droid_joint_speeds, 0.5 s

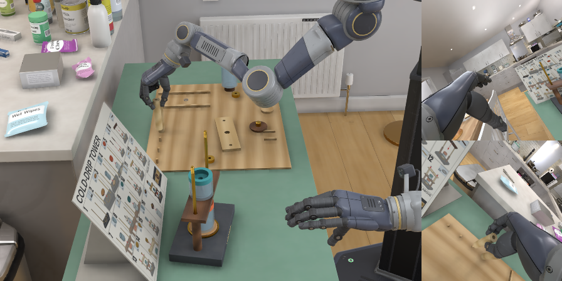R joints 49 59 61 67 -19 -78 -55, 257 -749 149, 0 0 -100, 64 -77 0, 13, tips 15 32 124, 24 60 126, 6 61 125, -10 42 56, -22 42 51. L joints 4 63 -36 38 107 -47 -67, 712 -67 289, 26 -68 -69, -43 56 -71, 96, tips 15 12 123, 21 -106 124, 4 -106 125, -13 -107 122, -28 -104 102. Torso joints 621. Base. Camera 1501 203 1013, -72 -44 -54, -50 86 -3

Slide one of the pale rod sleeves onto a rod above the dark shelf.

[-0.46, 0.01, -0.02, 0.45, -0.08, -0.31, 0.10, 1.00, -0.002, -0.003, 0.002, 0.000, 0.000, 0.000, 0.000, 0.000, 0.000, 0.000, 0.000, 0.000, 0.000, 0.000, 0.000, 0.00, 0.00, 0.00, 0.01, 0.00, 0.00, 0.01, 0.00, 0.000, 0.000, 0.000, 0.000, 0.000, 0.000, 0.000, 0.000, 0.000, 0.000, 0.000, 0.000, 0.000, 0.000, 0.000, -0.001, 0.000, 0.000, 0.000]
